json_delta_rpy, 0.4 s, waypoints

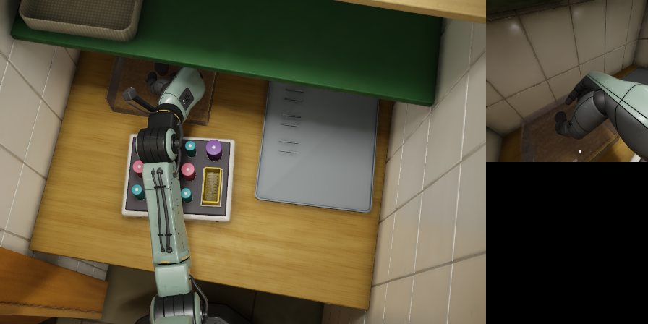R 621 457 988, 25 70 -67, 94 -33 0, 28, tips 20 23 149, 20 89 150, 8 52 89, -14 48 79. Base. Camera 261 -8 2273, 21 15 -97, 57 -82 0

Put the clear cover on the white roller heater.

{"arm": {"position": {"x": 5.3, "y": 16.3, "z": -32.3}, "thumb": {"thumb_x": -0.1, "thumb_y": 0.1, "thumb_z": 0.0}, "index": {"index_x": 0.0, "index_y": -2.0, "index_z": 0.0}, "middle": {"middle_x": -0.3, "middle_y": 0.2, "middle_z": 0.4}, "ring": {"ring_x": 0.0, "ring_y": -0.1, "ring_z": 0.0}}}
